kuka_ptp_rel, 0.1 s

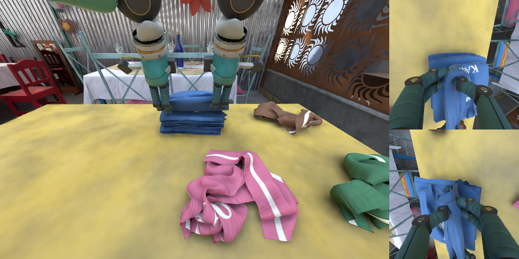R joints 101 39 -101 91 -109 57 83, 567 -66 907, 44 1 -90, -90 0 -44, 2, tips 0 -7 145, 12 10 147, -12 14 145. L joints 86 42 -80 92 -119 71 74, 568 85 904, 43 0 -90, 90 -1 43, 0, tips 0 0 143, 12 -17 146, -12 -18 145. Torso joints 485. Base. Head 0 35. Camera 196 0 1058, 82 0 -57, 0 -100 0

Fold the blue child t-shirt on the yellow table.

R: PTP_REL {A1 -0.34, A2 -0.78, A3 1.06, A4 -3.20, A5 4.77, A6 1.58, A7 -4.66}
R: GRIP(0.4)
L: PTP_REL {A1 0.44, A2 -1.01, A3 0.70, A4 -3.38, A5 4.06, A6 1.32, A7 -3.44}
L: GRIP(0.0)
